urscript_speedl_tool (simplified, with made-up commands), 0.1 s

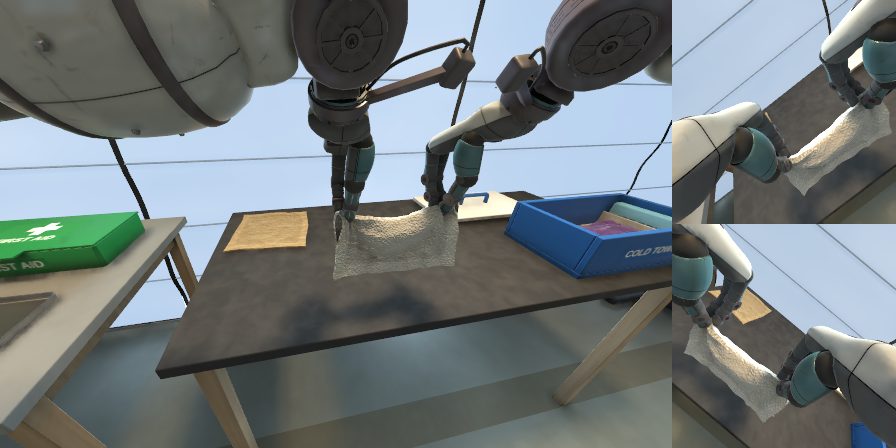R 195 162 377, 1 100 0, -35 1 94, 0, tips 22 51 152, 29 71 155, 6 69 153. L 22 159 344, 0 100 0, 5 0 -100, 0, tips 21 -51 152, 27 -69 154, 5 -67 153. Base. Head -11 29. Camera 407, 0 48 88, 100 0 0

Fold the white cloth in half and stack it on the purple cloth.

right: speedl(in_tool([0.000, 0.000, 0.000, 0.00, 0.00, 0.00]), a=5)
right: rq_move(255)
right: set_thumb([0.000, 0.000, 0.000])
right: set_index([0.000, 0.000, 0.000])
right: set_middle([0.000, 0.000, 0.000])
left: speedl(in_tool([0.000, 0.000, 0.000, 0.00, 0.00, 0.00]), a=5)
left: rq_move(255)
left: set_thumb([0.000, 0.000, 0.000])
left: set_index([0.000, 0.000, 0.000])
left: set_middle([0.000, 0.000, 0.000])
set_base([-0.009, -0.138, 0.00])
set_head([0.00, 0.00])
